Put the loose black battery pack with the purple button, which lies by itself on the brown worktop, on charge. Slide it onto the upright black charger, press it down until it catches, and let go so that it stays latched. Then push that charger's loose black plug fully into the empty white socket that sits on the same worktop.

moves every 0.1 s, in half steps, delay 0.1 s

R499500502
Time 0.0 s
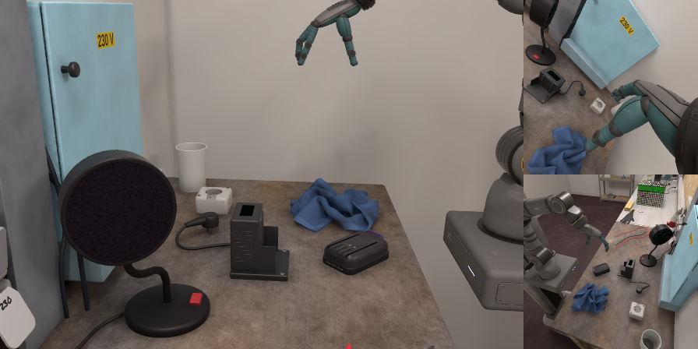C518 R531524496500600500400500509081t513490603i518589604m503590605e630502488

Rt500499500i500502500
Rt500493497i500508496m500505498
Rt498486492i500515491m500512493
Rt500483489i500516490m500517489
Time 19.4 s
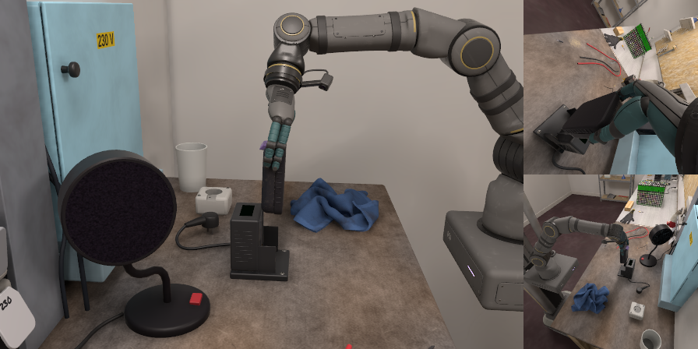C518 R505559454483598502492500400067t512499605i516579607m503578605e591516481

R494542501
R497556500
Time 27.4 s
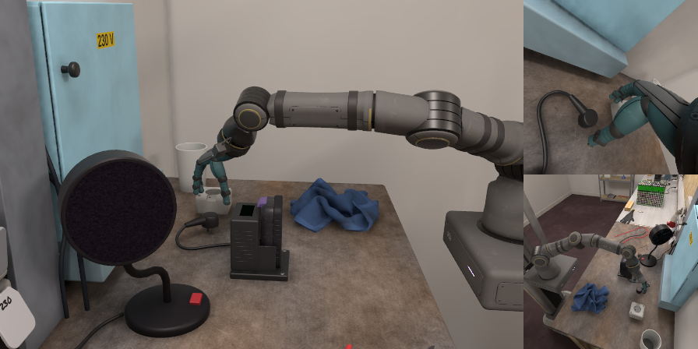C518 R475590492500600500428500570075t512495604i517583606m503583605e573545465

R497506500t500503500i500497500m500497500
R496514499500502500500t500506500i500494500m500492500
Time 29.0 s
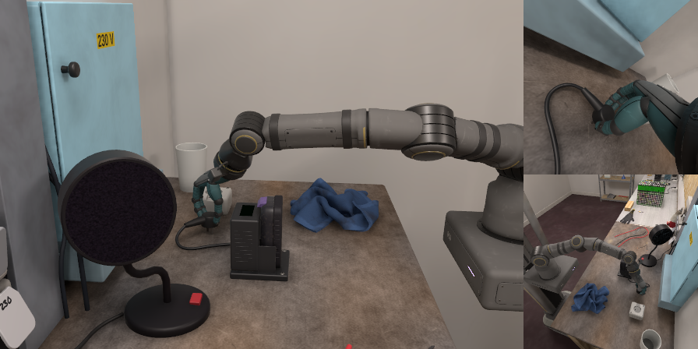C518 R473601491501600500429501570031t513518605i517560606m503562605e572551465

Rt500507498i500495498m500499499
Rt502523492i500485495m500496498
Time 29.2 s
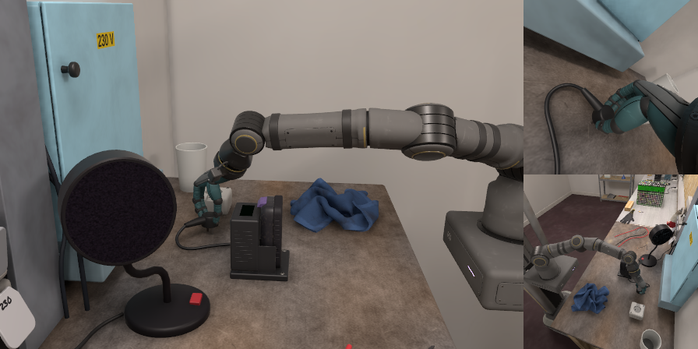C518 R473601491500600500429501570028t513518606i517559606m503558606e572551465

Rt503530487i500481493m501494496
Rt503528489
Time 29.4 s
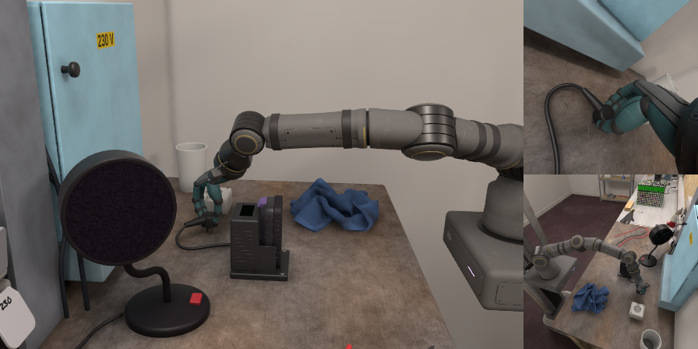C518 R473601491501600500429501570026t513520605i518559605m503559605e572551465

Rt503529489i498478493m501489497
Rm500489497
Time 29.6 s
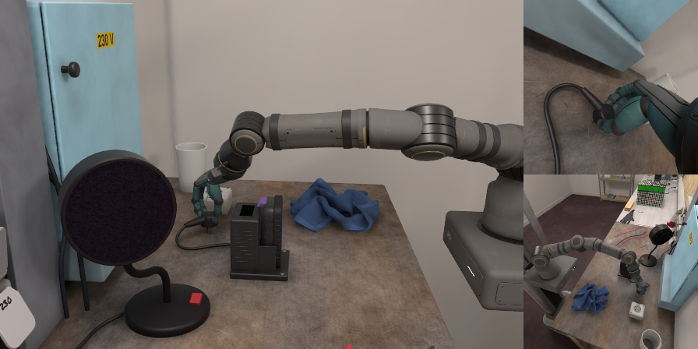C518 R473601491501600500429501570025t513521604i519559605m504560605e572551465

hold
Rt504529489
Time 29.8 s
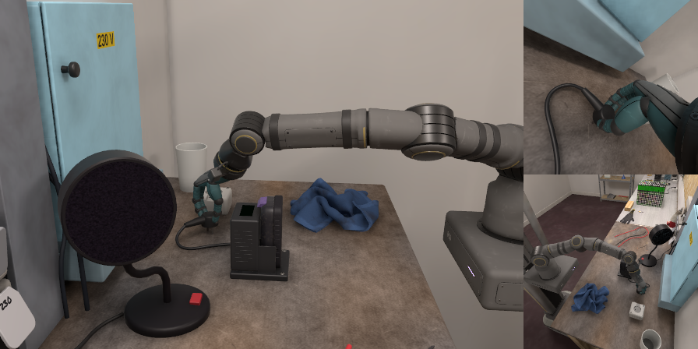C518 R473601491500600500429501570025t512521604i517558605m504559605e572551465

hold
hold
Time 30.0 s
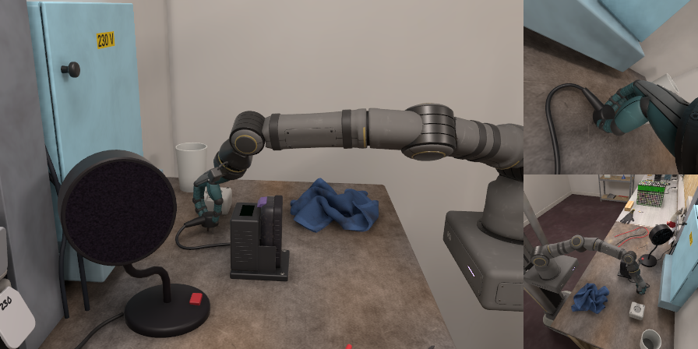C518 R473601491500600500429501570025t513521604i516558606m503559605e572551465

R500494503500498500500
R501486506500496500500
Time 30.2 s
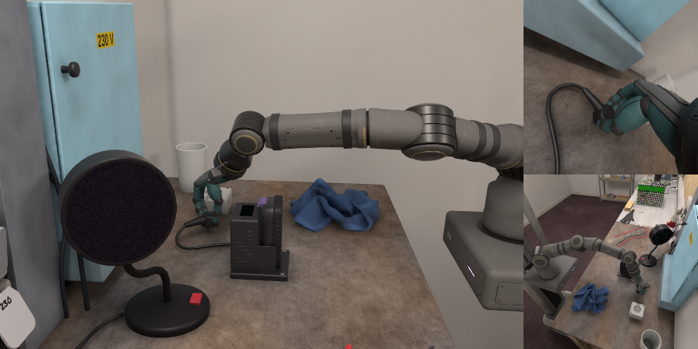C518 R473601491501600500429501570025t513521604i516558606m503558605e572551465

R501474516500484500500
R503464530502470501500
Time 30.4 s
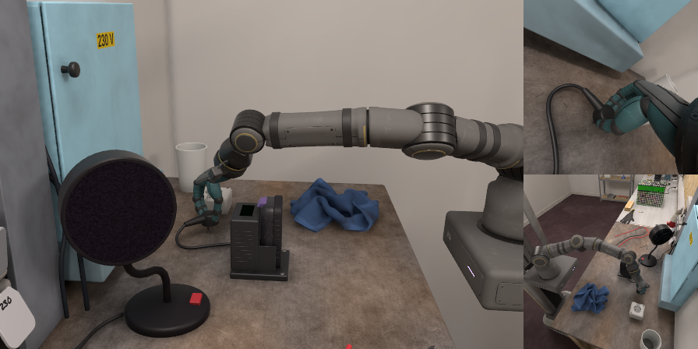C518 R473600491500600500428501569025t513520604i516558606m503558605e572550465

R508456547502452501500e515442513
R509454563502438501500t503533486i500476491m501490496e517430534
